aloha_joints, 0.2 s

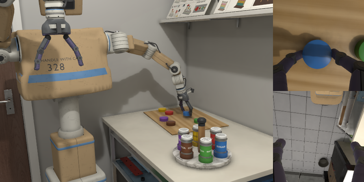R joints 141 -3 -120 69 -85 58 60, 393 -112 468, 0 0 -100, 0 100 0, 126, tips 0 -74 146, 0 74 147. L joints 105 124 -139 69 -39 -6 -143, -33 765 41, 1 29 -96, 100 -5 0, 47, tips 0 30 145, 0 -34 146. Torso joints 617. Base. Camera 1365 -340 568, -86 46 -21, 48 88 -4
[1.827, 2.169, -2.417, 1.210, -0.683, -0.106, -2.498, 0.38, 0.000, 0.030, 0.145, 0.000, -0.034, 0.146, 2.465, -0.049, -2.102, 1.203, -1.477, 1.018, 1.045, 1.00, 0.000, -0.074, 0.146, 0.000, 0.074, 0.147, 0.617, 0.000, 0.000, 0.000]

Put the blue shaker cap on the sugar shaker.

[1.706, 2.179, -2.249, 1.400, -0.764, -0.175, -2.459, 0.26, 0.000, 0.000, 0.135, 0.000, 0.012, 0.127, 2.461, -0.045, -2.097, 1.208, -1.476, 1.011, 1.050, 1.00, 0.000, -0.074, 0.146, 0.000, 0.074, 0.147, 0.619, 0.000, 0.000, 0.000]
